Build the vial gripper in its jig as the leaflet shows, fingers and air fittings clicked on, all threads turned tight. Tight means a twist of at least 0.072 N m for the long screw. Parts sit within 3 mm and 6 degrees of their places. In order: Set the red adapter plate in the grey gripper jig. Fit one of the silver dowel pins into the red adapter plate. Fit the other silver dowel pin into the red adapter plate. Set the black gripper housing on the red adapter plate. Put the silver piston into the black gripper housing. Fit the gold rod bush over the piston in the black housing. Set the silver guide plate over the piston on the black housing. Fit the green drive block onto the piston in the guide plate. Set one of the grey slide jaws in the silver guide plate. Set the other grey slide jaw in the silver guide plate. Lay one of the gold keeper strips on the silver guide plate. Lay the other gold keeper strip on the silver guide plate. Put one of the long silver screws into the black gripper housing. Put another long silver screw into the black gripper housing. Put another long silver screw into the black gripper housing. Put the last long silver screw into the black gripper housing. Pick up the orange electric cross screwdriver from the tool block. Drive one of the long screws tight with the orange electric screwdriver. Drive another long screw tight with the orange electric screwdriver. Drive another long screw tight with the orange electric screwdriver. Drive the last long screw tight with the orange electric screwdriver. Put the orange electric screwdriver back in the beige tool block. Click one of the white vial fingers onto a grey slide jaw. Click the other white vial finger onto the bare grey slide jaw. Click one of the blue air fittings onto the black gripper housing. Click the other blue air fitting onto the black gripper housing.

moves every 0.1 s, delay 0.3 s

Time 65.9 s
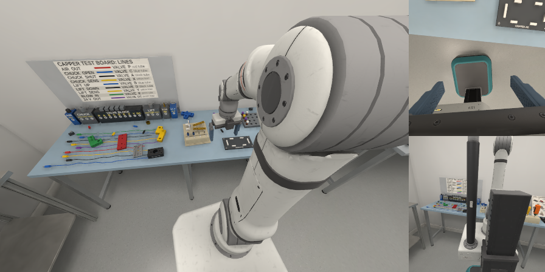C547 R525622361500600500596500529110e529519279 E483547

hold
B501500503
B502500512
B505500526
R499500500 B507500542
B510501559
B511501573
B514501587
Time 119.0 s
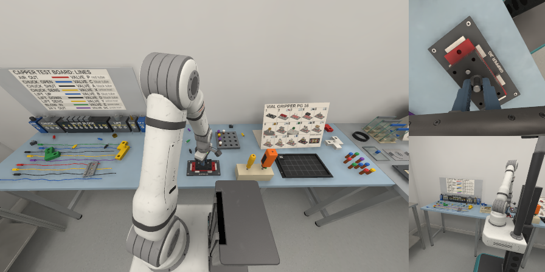C546 R501675363500600500451500413019e487535319 E410546

R456478516500477495500
R442487522500473495500
R439494523500474495500
R439498523500475495500
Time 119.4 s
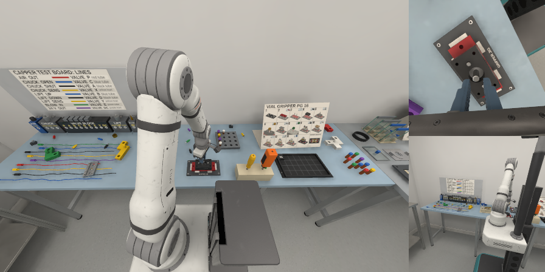C546 R498667364502600501459501409026e482531314 E410546

R439500524501475495500
R438500524501475495500
R438500523501476496500
R438500524501476496500
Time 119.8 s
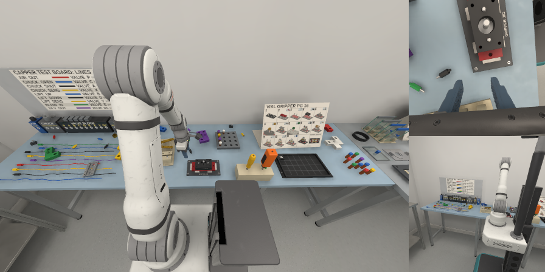C546 R471664374510599503498503400046e466531316 E410546

R438501524501476496500
R437500524501475496500
R437500524502476496500
R437500524503476496500
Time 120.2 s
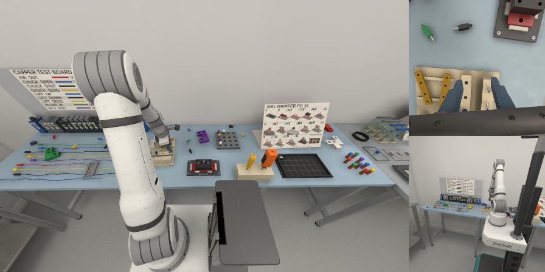C546 R449664382515599508528503404046e456534320 E410546

R438500524503476497500
R437499525503475497500
R437499525504475498500
R436499525504476498500
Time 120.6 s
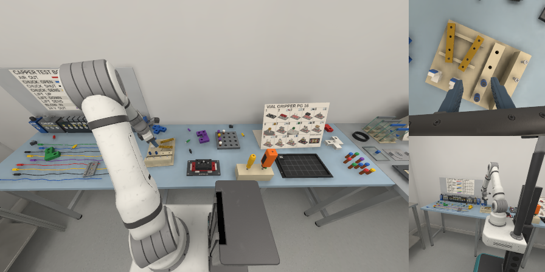C546 R423664391517597516559503419046e442540324 E410546

R437500524504476498500
R436500524505476498500
R436500524505476499500
R436499524505476499500
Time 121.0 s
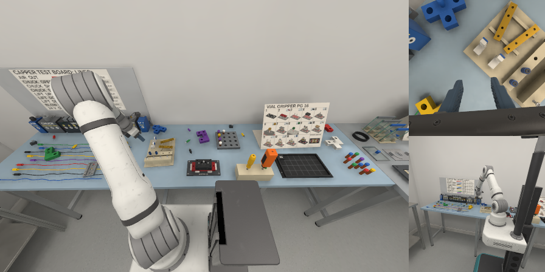C546 R397664401514596526583503445046e430548327 E410546

R436499525505475499500
R435500524505475499500
R436502524505475499500
R438509523506473499500
